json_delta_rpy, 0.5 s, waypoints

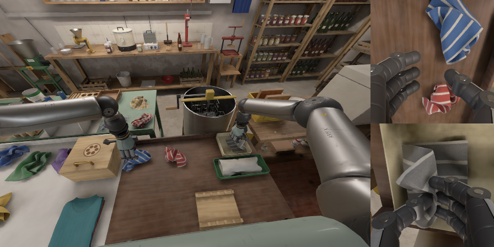R 609 -427 73, 2 -17 -99, -13 98 -17, 1, tips 0 -8 142, 23 5 144, 0 11 147, -23 7 145. L 507 232 186, -1 0 -100, 100 -1 -1, 32, tips 0 26 145, 23 -24 147, 0 -24 146, -23 -24 147. Base. Camera 136 -9 775, 68 -7 -73, -11 -99 0

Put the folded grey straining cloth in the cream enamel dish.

{"right": {"position": {"x": -1.6, "y": 16.4, "z": -21.6}, "rotation": {"roll": 0.4, "pitch": 0.0, "yaw": 0.6}, "grip": 0.00, "thumb": {"thumb_x": 0.0, "thumb_y": 4.3, "thumb_z": -2.0}, "index": {"index_x": 0.0, "index_y": 0.0, "index_z": -0.1}, "middle": {"middle_x": 0.0, "middle_y": -5.8, "middle_z": -1.8}, "ring": {"ring_x": 0.0, "ring_y": -0.4, "ring_z": 0.0}}, "left": {"position": {"x": 0.2, "y": 0.0, "z": -0.1}, "grip": 0.26, "thumb": {"thumb_x": 0.0, "thumb_y": 0.2, "thumb_z": -0.1}, "index": {"index_x": 0.0, "index_y": 0.1, "index_z": -0.1}, "middle": {"middle_x": 0.0, "middle_y": -0.1, "middle_z": -0.1}, "ring": {"ring_x": 0.0, "ring_y": -0.1, "ring_z": -0.1}}, "base": {"forward": 0.2, "left": -0.1, "turn_left": 0.0}}
